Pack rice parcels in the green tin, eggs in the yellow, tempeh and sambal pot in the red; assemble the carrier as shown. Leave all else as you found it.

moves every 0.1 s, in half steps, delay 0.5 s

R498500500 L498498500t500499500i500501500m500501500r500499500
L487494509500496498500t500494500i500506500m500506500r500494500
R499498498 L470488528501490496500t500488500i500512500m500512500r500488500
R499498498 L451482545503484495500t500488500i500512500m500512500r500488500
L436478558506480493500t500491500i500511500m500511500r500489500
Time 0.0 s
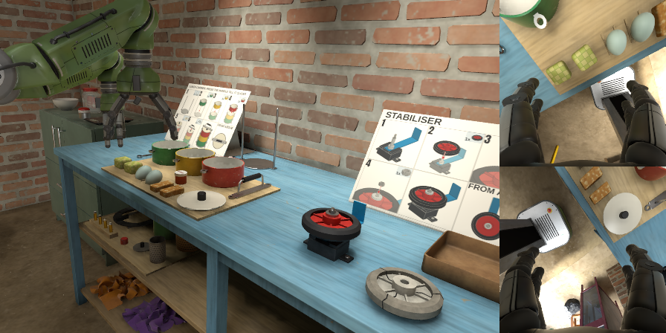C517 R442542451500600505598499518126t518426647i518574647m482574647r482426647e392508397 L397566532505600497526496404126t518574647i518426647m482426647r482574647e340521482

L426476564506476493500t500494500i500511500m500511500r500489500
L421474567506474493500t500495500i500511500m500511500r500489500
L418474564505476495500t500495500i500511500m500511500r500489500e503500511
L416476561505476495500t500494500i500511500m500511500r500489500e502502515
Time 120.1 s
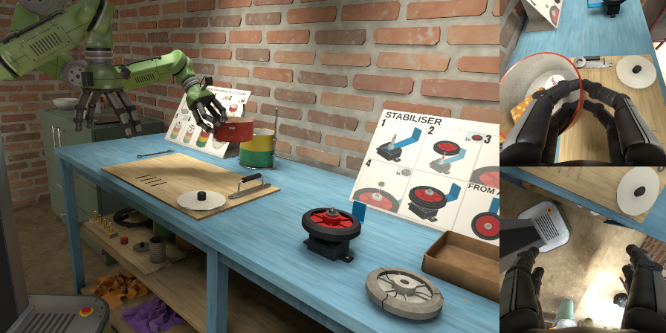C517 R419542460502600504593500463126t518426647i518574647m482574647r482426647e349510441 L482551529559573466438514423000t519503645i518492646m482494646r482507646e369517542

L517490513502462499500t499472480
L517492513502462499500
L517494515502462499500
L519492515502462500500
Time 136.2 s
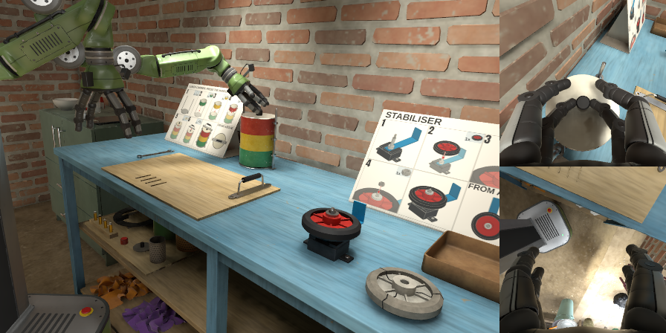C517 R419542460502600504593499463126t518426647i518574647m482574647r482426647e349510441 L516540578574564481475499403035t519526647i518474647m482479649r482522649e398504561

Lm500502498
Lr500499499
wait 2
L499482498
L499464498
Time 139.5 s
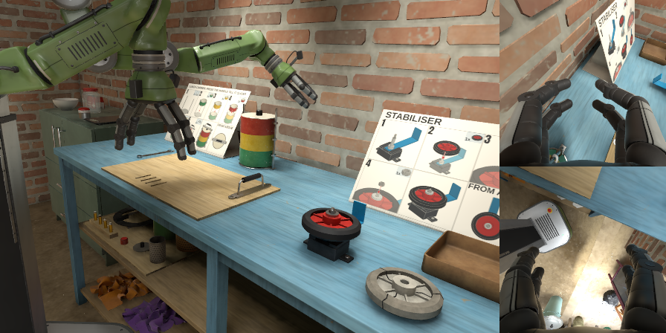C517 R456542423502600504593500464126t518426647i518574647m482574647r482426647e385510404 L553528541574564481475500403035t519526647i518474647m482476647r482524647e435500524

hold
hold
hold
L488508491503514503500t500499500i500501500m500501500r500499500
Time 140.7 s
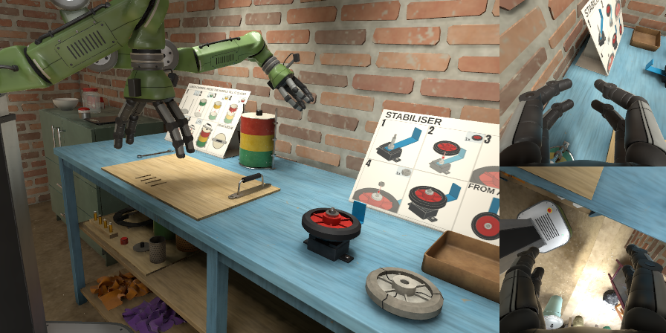C517 R456542424502600504593500464126t518426647i518574647m482574647r482426647e386510404 L548533537565569468453503412019t519519645i518484644m482485644r482514644e437498526

L475522477508536508500r500502500
L475522477508536508500
L475522475509536506500
L475522475511536507500e523496498
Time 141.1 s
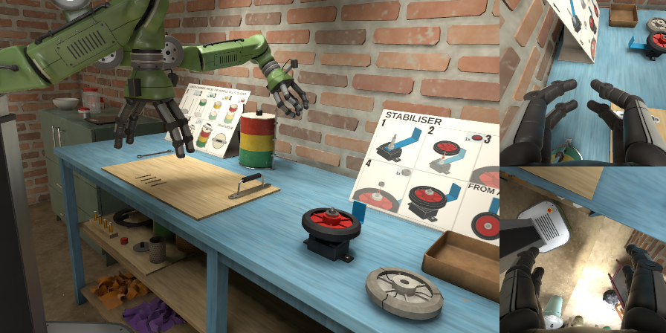C517 R456542424502600504593499464126t518426647i518574647m482574647r482426647e386510404 L543538533550575457432504427026t519521647i518480647m482479647r482520647e441495528

L475522475511536507500e524502496
L475522475509536504500
L476522473509536504500
L476522473512536503500
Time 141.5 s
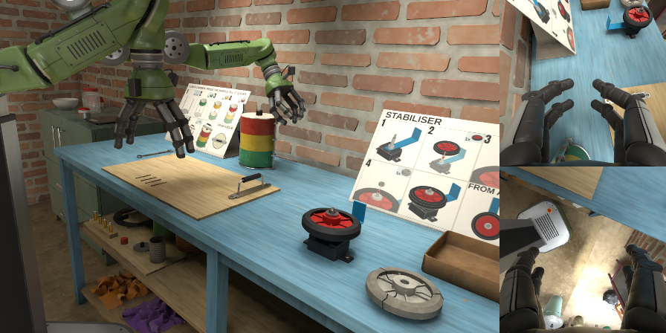C517 R456542424502600504593499464126t518426647i518574647m482574647r482426647e386510404 L538543528536579451416504445027t519522647i518479647m482478647r482522647e445492529

L475522475512536501500
L473524475510536501500
L475522475510536501500
L475522475510534501500
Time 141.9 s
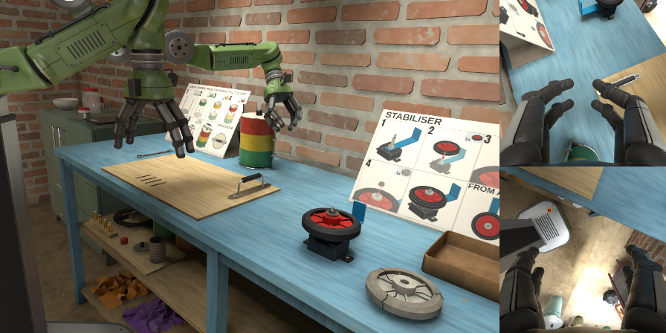C517 R456542424502600504593499464126t518426647i518574647m482574647r482426647e386510404 L533549523520584449405504469027t519522647i518479647m482478647r482522647e449492527

L476522473511534499500
L473524475513536499500
L474522473513536499500
L473522475511536497500
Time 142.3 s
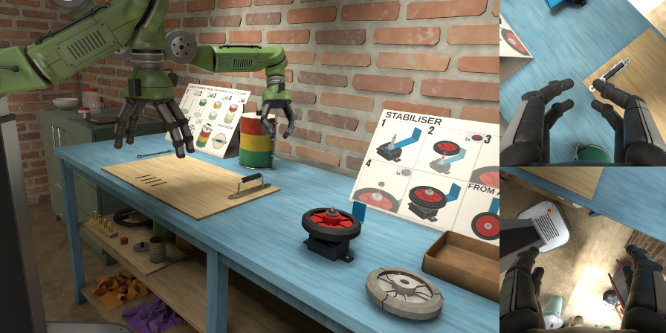C517 R456542424502600504593499464126t518426647i518574647m482574647r482426647e386510404 L528554518506588453400504496027t519522647i518479647m482478647r482522647e451493524

L476522473511536497500
L473524475511536499500
L473524475511536499500
L474524473511534497500
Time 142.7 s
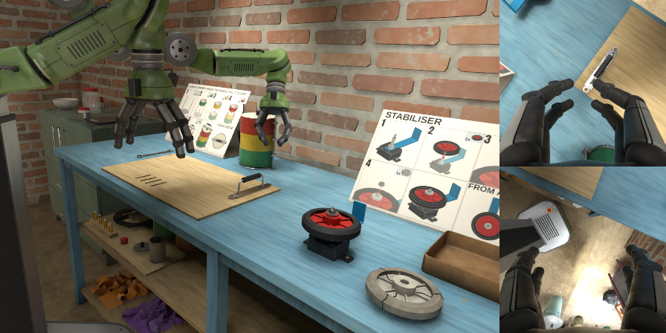C517 R456542424502600504593499464126t518426647i518574647m482574647r482426647e386510404 L523560513495592461403504523027t519522647i518479647m482478647r482522647e451496519

L473522475511534497500
L477520478509530498500
L484514483506522500500
L490508491504512499500
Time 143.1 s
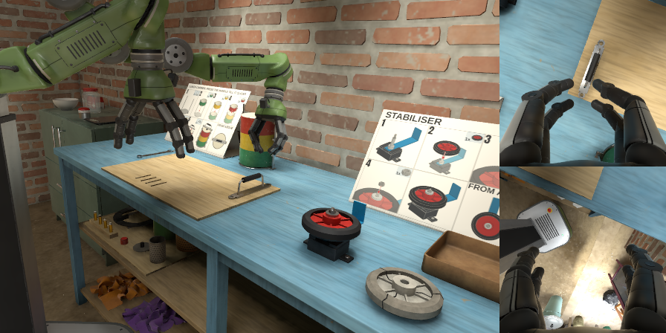C517 R456542424502600504593500464126t518426647i518574647m482574647r482426647e386510404 L517565508487595470412503548027t519522647i518479647m482478647r482522647e449500513

hold
hold
hold
hold
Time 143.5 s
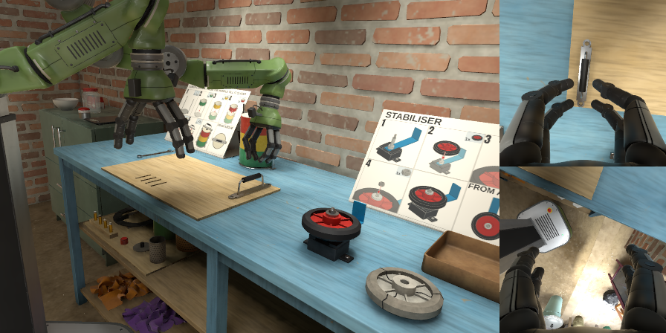C517 R456542424502600504593500464126t518426647i518574647m482574647r482426647e386510404 L512570504483597481427500568027t519522647i518479647m482478647r482522647e446505508

hold
L496498501
hold
L496498499
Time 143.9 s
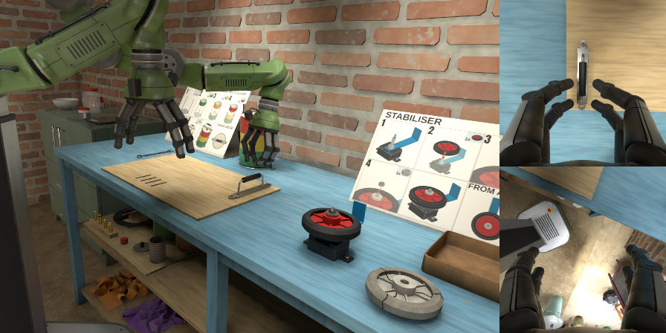C517 R456542424502600504593500464126t518426647i518574647m482574647r482426647e386510404 L512571503483597482428500569027t519522647i518479647m482478647r482522647e445505508

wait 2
L490510489511500490500
L485520480521500483500
L479528476524502479500
L481530479522502479500
L487540486514500485500
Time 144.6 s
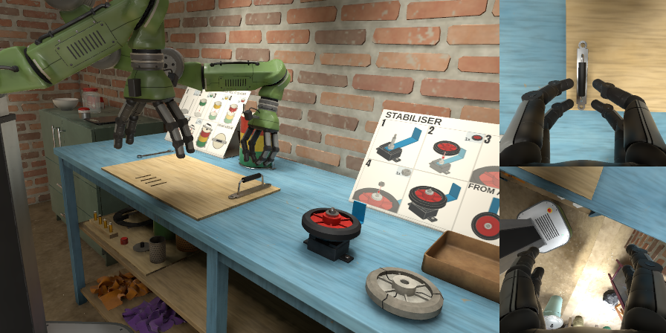C517 R456542424502600504593500464126t518426647i518574647m482574647r482426647e386510404 L512571503484597483428500569027t519522647i518479647m482478647r482522647e445505508

L495546495
L500546500
L500538502
L498520501
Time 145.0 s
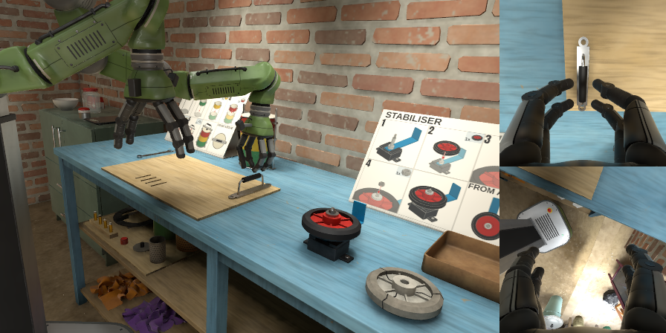C517 R456542424502600504593500464126t518426647i518574647m482574647r482426647e386510404 L509577499499600499429500570027t519522647i518479647m482478647r482522647e433516502

L496504499
hold
hold
Lt500497500i500503500m500503500r500497500
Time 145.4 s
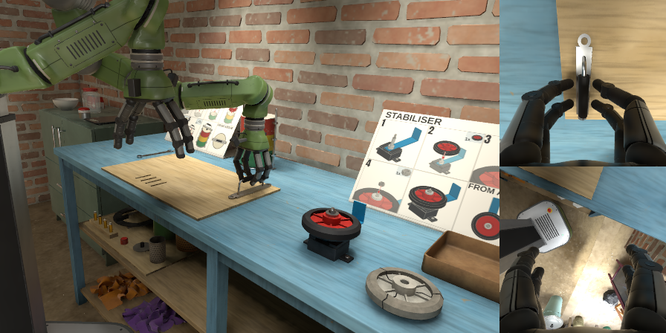C517 R456542424502600504593500464126t518426647i518574647m482574647r482426647e386510404 L509586499499600500428500570027t519522647i518479647m482478647r482522647e432520501

Lt500495500i500506500m500505500r500495500
Lt500495500m500505500r500495500
Lt500495500i500506500m500506500r500495500
Lt500495500i500506500m500506500r500495500
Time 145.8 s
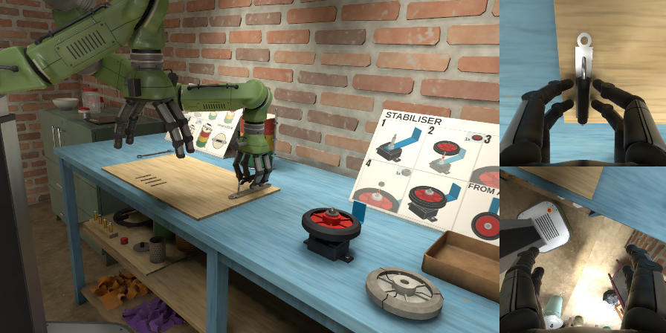C517 R456542424502600504593499464126t518426647i518574647m482574647r482426647e386510404 L508586499500600500428500570027t519522647i518479647m482478647r482522647e431520501

Lt500495500i500506500m500506500r500495500
Lt500495500m500506500r500495500
Lt500497499i500505498m500505498r500495498
Lt500489495i500516493m500516493r500484493
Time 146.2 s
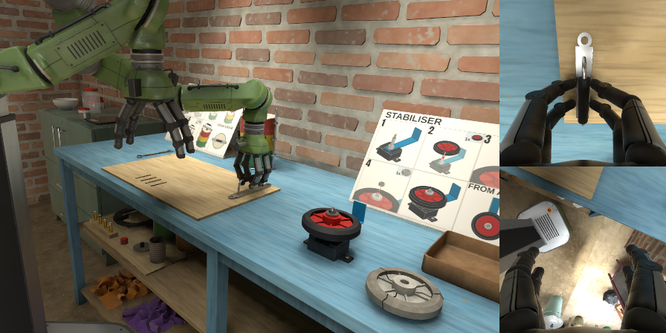C517 R456542424502600504593500464126t518426647i518574647m482574647r482426647e386510404 L509586499500600500428500570015t519516647i518485647m482484647r482517647e432520501

Lt500498499i500504499m500504499r500497499
Lt500493497i500510496m500510496r500490496
Lt500490496i500514493m500514494r500486494
L498496500t500491496i500513494m500513494r500487494
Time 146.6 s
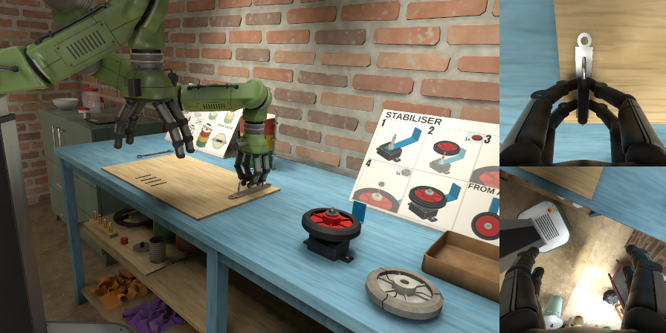C517 R456542424502600504593500464126t518426647i518574647m482574647r482426647e386510404 L509586499500600500428500570003t519510646i518491646m482491646r482511646e431520501

L498482500t500493497i500510495m500509495r500491496
L498464500t500495498i500507497m500506497r500495498
L500446502t500497499i500504499m500503499r500497499
L499434504500498500500t500498500i500502500m500501500r500499500
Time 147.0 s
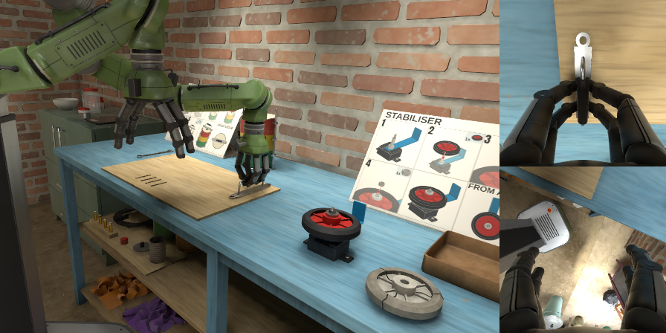C517 R456542424502600504593500464126t518426647i518574647m482574647r482426647e386510404 L509586499500600500428500570000t519507645i518496645m482496644r482506644e431520501

L501426513500488500500t500499500i500501500m500501500r500499500
L504426526500480500500t500499500i500500499m500499500r500499500
L505436538500472502500t499500500i500499500r500499500
L507446545500466502500m500499500r500500501
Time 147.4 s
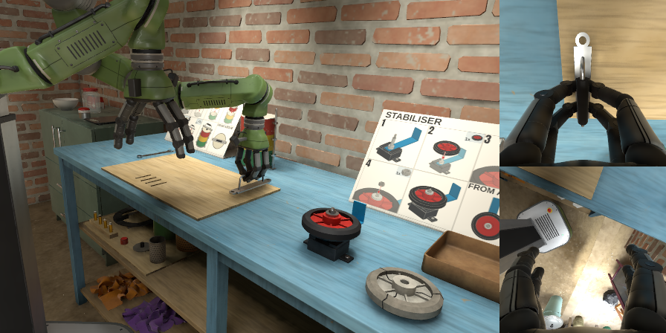C517 R456542424502600504593500464126t518426647i518574647m482574647r482426647e386510404 L509578499500600500428500570000t519507645i518495645m482495645r482506645e431518501

L509450548500464500500i500499500
L507450547500464500500r500501500
L507450547502464500500
L507450547502464500500t500501500e517472521
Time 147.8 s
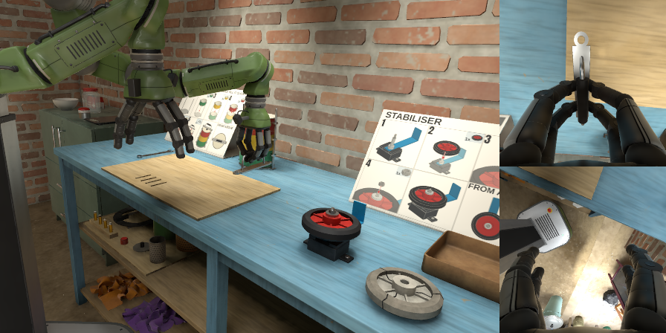C517 R456542424502600504593500464126t518426647i518574647m482574647r482426647e386510404 L510564505500600500418500557000t518508646i518493646m482493646r482507646e433512503

L507450547500464500500m500499500
L507454547500464500500
L507456547500464500500
L507458547500464500500t500499500m500501500r500499500
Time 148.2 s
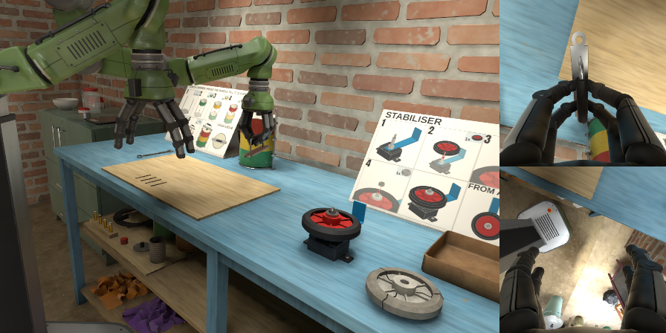C517 R456542424502600504593500464126t518426647i518574647m482574647r482426647e386510404 L512554515500600500406500533000t518508646i518492646m482492646r482508646e436505507

L507458547500464500500t500498499i500502499m500502499r500498499
L507460545502464500500m500503499r500497499
L507462547502462500500i500503499r500498499
L505464547500464498500i500503500r500499500
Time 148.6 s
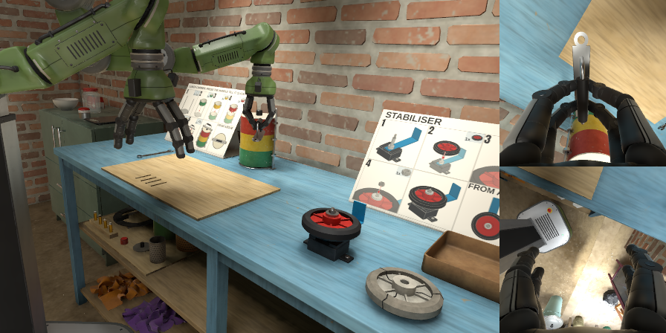C517 R456542424502600504593500464126t518426647i518574647m482574647r482426647e386510404 L514546524500600500400500510001t518509646i518492646m482492646r482508646e439499512

L505466547500464498500t500498500m500503500r500498500
L507468545500464500500
L507468547500464500500m500502500r500499499
L507470547500464498500t500499499i500502499r500499499
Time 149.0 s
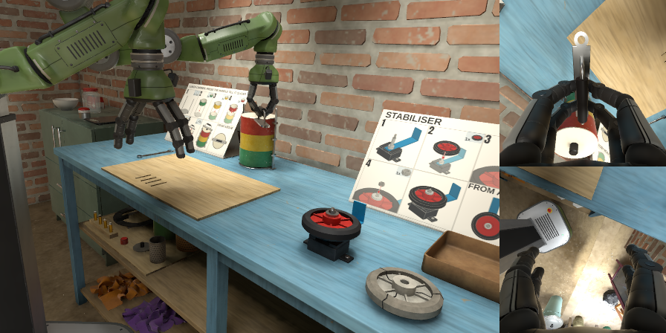C517 R456542424502600504593499464126t518426647i518574647m482574647r482426647e386510404 L516537536499600500402500479000t518508646i518493645m482493646r482508646e442490517

L505470545502464499500m500501499r500500499e516474525
L507470545502464500500t501500500i500501500e520478526
L509474548500466500500e521480530
L512482549500468498500e521476530
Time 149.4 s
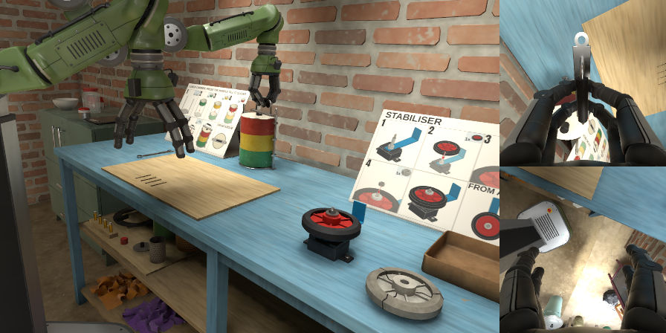C517 R456542424502600504593499464126t518426647i518574647m482574647r482426647e386510404 L517531545500600500410500457000t518508646i518493646m482493646r482508646e445483522

L514496541500478498500m500500501e521484524
L515506529502490499500r500500501
L509506515502496499500
hold
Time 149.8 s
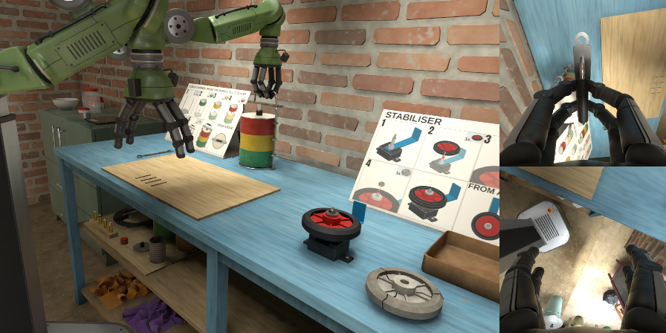C517 R456542424502600504593499464126t518426647i518574647m482574647r482426647e386510404 L520525555499600500424499435000t519508646i518493646m482493646r482508646e449477528

hold
hold
L497498497i500500499m500500499
hold
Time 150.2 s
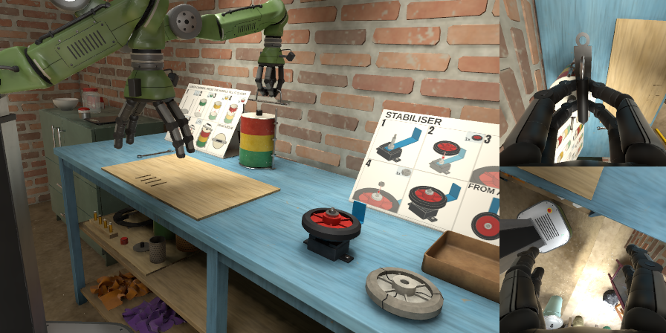C517 R456542424502600504593499464126t518426647i518574647m482574647r482426647e386510404 L523526562500600500432500427000t519508646i518493647m482493647r482509647e453475532

L499498496
L499498496t500501500i500499500m500499500
hold
hold
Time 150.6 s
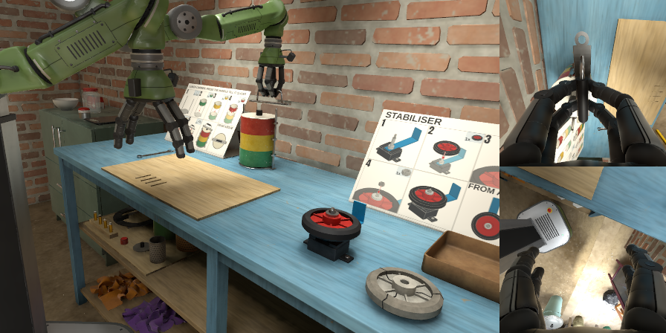C517 R456542424502600504593499464126t518426647i518574647m482574647r482426647e386510404 L523526562500600500432500427000t519508646i518493647m482493647r482509647e452475532

hold
L485498517500502500500
L477498535498504500500
L472498546498504500500
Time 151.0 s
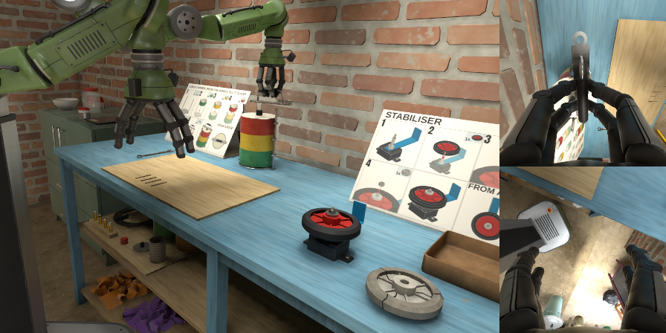C517 R456542424502600504593500464126t518426647i518574647m482574647r482426647e386510404 L523526562500600501432500427001t519509646i518492646m482492646r482509647e452475532

L471498548500504500500
L471498548500506500500
L475500543
L483508527
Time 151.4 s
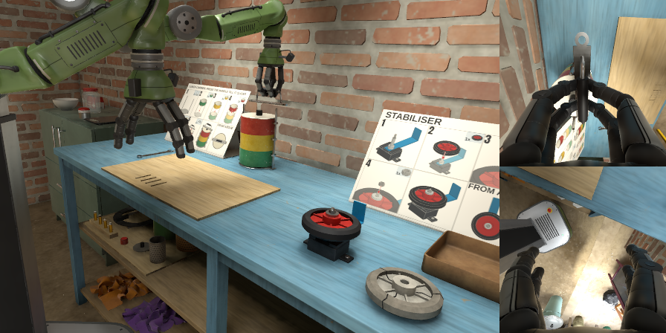C517 R456542424502600504593500464126t518426647i518574647m482574647r482426647e386510404 L520526567500600500431500428001t519509646i518492646m482492646r482509647e451475534

L491516510502502500500
L496520501
L497518497
L497522495
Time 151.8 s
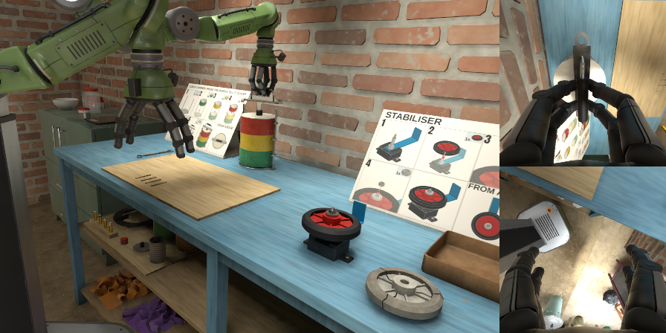C517 R456542424502600504593499464126t518426647i518574647m482574647r482426647e386510404 L515527577500600499429500430001t519509646i518492646m482492646r482509647e449476539

L497524497t500499500i500502500m500501500
L497524497t499500500i500499500m500498500r500501500
L497522497
L497514497t500501500
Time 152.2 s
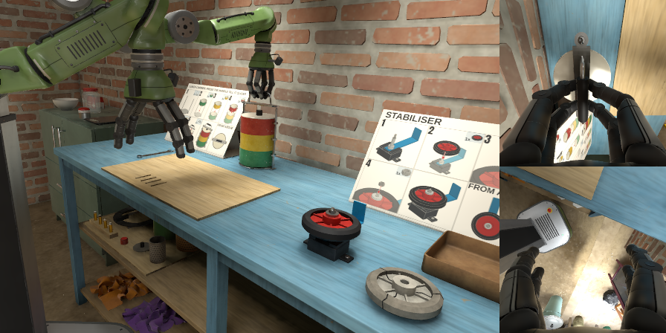C517 R456542424502600504593500464126t518426647i518574647m482574647r482426647e386510404 L515531578500600500428500431001t519509646i518492646m482492646r482509647e448478540

hold
hold
hold
hold
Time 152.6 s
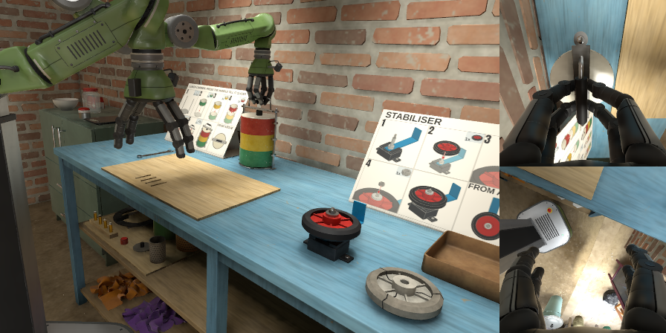C517 R456542424502600504593499464126t518426647i518574647m482574647r482426647e386510404 L515537578500600500428500431002t518509646i518491646m482491646r482509647e448482540

L499496498
hold
L499496498
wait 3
L497506497
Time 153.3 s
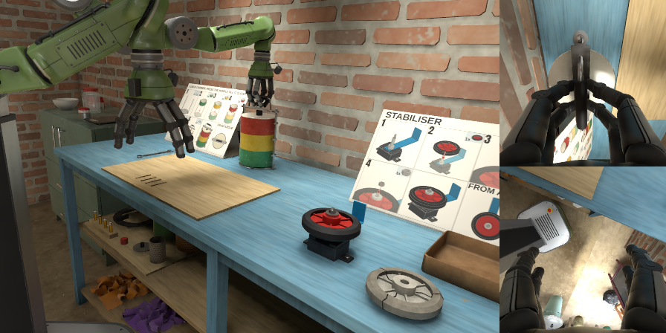C517 R456542424502600504593499464126t518426647i518574647m482574647r482426647e386510404 L515537578500600500428500431003t519510646i518491646m482490646r482510647e448482540

L497514497
L496518499
L496520499
L496526499
L498532500i500500501m500501501e500524500
L498534500498500501500
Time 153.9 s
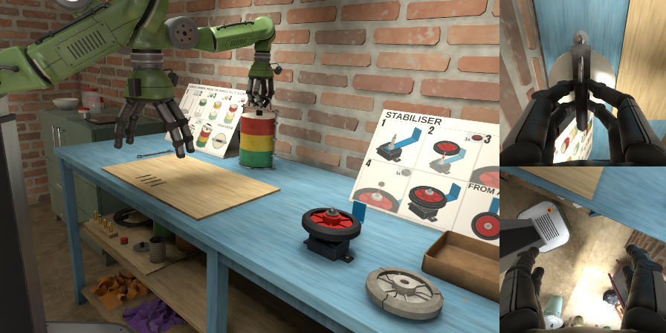C517 R456542424502600504593499464126t518426647i518574647m482574647r482426647e386510404 L515538578500600500428500431003t519510646i518491646m482490646r482510646e448483540

hold
Lt500500501
Li500499501
L496528499
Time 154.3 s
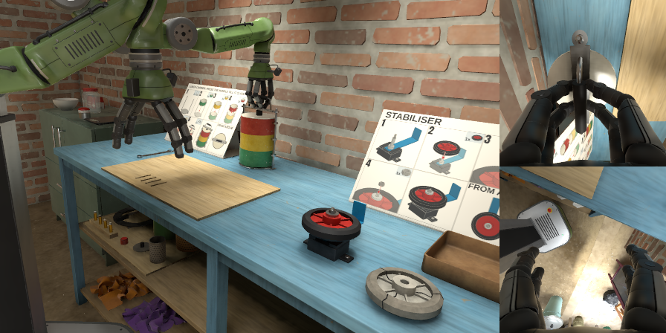C517 R455542423502600504593499464126t518426647i518574647m482574647r482426647e386510404 L515539577501600501428501431003t519509646i518491646m482490646r482509646e448484540

L496508499t499500501i500498501
L496486499r500500501
L498472500
L497464497
L493468496t501500499i500500499
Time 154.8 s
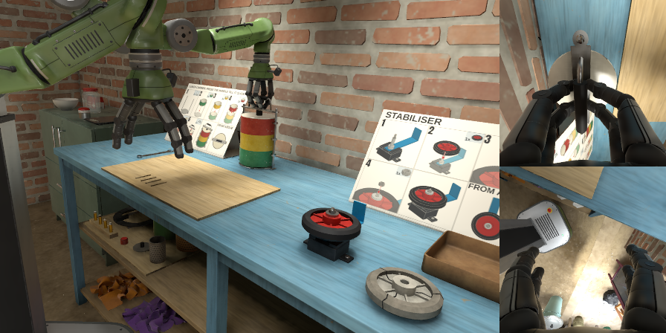C517 R456542423502600504593499464126t518426647i518574647m482574647r482426647e386510404 L515539578501600500428501431002t519509647i518491647m482490647r482510646e448484540

L493480496i500501499r500500499
Lm500500499
hold
L497498497i500504498m500502498r500499500
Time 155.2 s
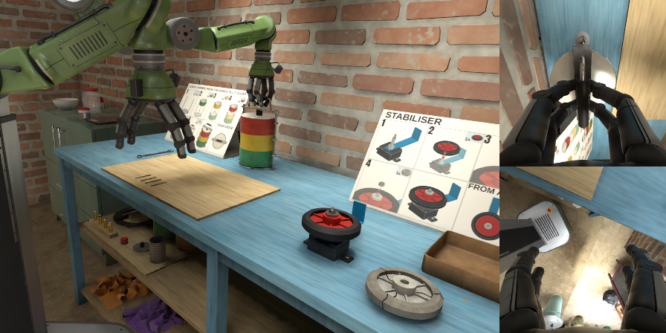C517 R456542424502600504593499464126t518426647i518574647m482574647r482426647e386510404 L515534578500600500428500431004t518510647i518490647m482491647r482510647e448481540

Li500504498
Li500505498m500503498
Lm500503499
hold
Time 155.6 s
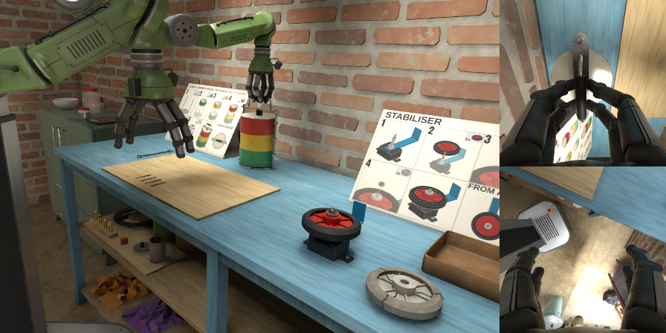C517 R456542424502600504593500464126t518426647i518574647m482574647r482426647e386510404 L515533578500600499428499431006t519510646i518488648m482489647r482511647e448480540

Lt500503500i500502498m500499499r500503500
Lt500509500i500495498m500493498r500510499
L497498497t500514500i500488498m500485498r500516499
L497498497t500517500i500480498m500478499r500518500
L497500497t500518500i500477499m500479501r500518500
L497502497t500518500i500479501m500481501r500518500
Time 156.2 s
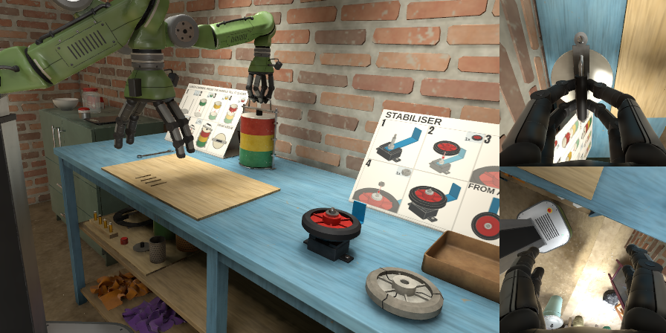C517 R456542424502600504593500464126t518426647i518574647m482574647r482426647e386510404 L515534578500600500428500431006t519510646i518488647m482489647r482510647e448481540

L499502498t500514500i500485501m500487501r500515500
L499502498i500492501
L499498498i500497501
L497484497
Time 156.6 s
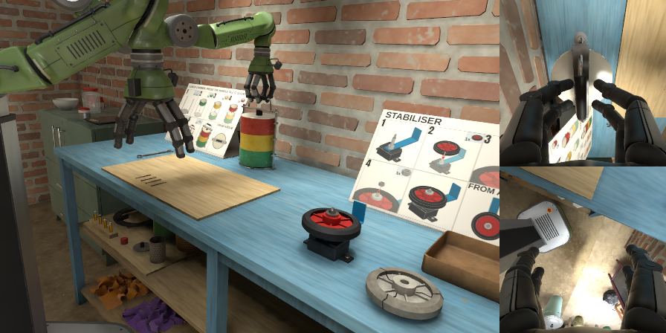C517 R456542424502600504593499464126t518426647i518574647m482574647r482426647e386510404 L515534578500600500428500431041t519529646i518471645m482470645r482528646e448481540

L497466497
L493446494499498498500
L488436489495496495500
L478444482489490487500
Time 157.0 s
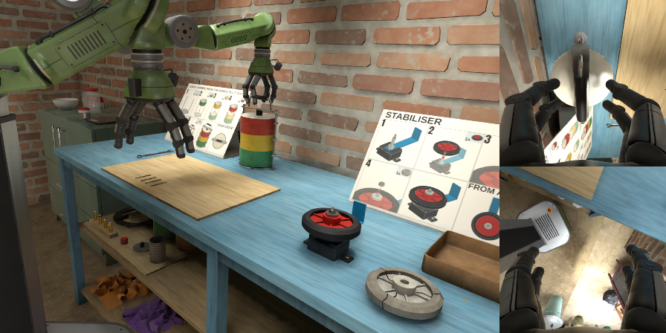C517 R456542424502600504593500464126t518426647i518574647m482574647r482426647e386510404 L515534578500600499428500431069t519542646i518457646m482458646r482542646e448481540

L468462473482484481500
L461478467479480478500
L461484465479480476500
L461488465479480476500
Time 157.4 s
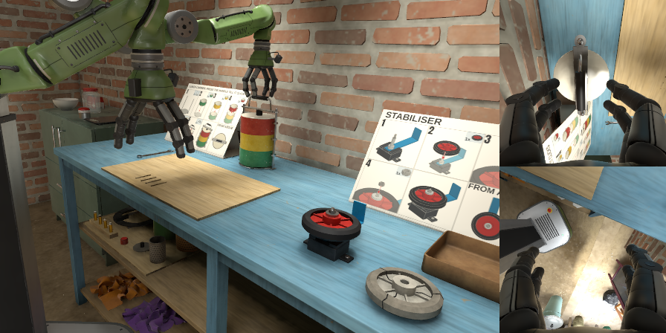C517 R456542424502600504593500464126t518426647i518574647m482574647r482426647e386510404 L514525577502600498429500430070t519543646i518457647m482457646r482543646e447476540

L464490464482482475500
L463490466482482475500e436546477
L461490465482482475500e438552476
L462490463482480475500e437556472
